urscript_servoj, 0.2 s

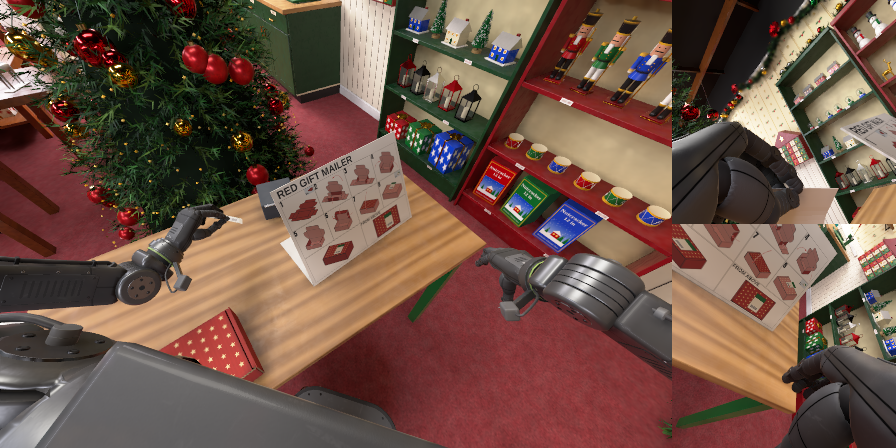R joints 32 67 -46 138 39 -74 36, 421 -226 218, 6 -19 -98, 91 41 -2, 79, tips 13 -6 104, 18 85 105, 3 85 105, -11 85 102, -23 85 87. L joints 25 97 -82 119 90 56 -5, 415 371 231, 76 -32 -57, -61 -5 -79, 0, tips 12 -36 103, 20 -42 104, 5 -44 104, -9 -36 47, -18 -35 42. Torso joints 799. Base. Head 15 52. Camera 126 21 683, 60 16 -78, 26 -97 0
servoj([0.5543, 1.1718, -0.7957, 2.4048, 0.6732, -1.2898, 0.6224]) # right
rq_move(5) # right
set_thumb([0.013, -0.006, 0.104]) # right
set_index([0.018, 0.085, 0.105]) # right
set_middle([0.003, 0.085, 0.105]) # right
set_ring([-0.011, 0.085, 0.102]) # right
set_little([-0.023, 0.085, 0.087]) # right
servoj([0.4370, 1.6892, -1.4246, 2.0833, 1.5789, 0.9790, -0.0919]) # left
rq_move(255) # left
set_thumb([0.012, -0.036, 0.103]) # left
set_index([0.020, -0.042, 0.104]) # left
set_middle([0.005, -0.044, 0.104]) # left
set_ring([-0.009, -0.036, 0.047]) # left
set_little([-0.018, -0.035, 0.042]) # left
set_torso([0.799])
set_base([0.000, 0.000, 0.0000])
set_head([0.2629, 0.8995])

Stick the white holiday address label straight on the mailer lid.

rq_move(3) # right
set_thumb([0.013, -0.007, 0.105]) # right
set_little([-0.023, 0.085, 0.088]) # right
servoj([0.4369, 1.6886, -1.4250, 2.0828, 1.5786, 0.9816, -0.0936]) # left
set_thumb([0.017, -0.059, 0.091]) # left
set_index([0.015, -0.028, 0.096]) # left
set_middle([0.004, -0.031, 0.096]) # left
set_ring([-0.009, -0.036, 0.046]) # left
set_base([0.000, 0.000, 0.0001])
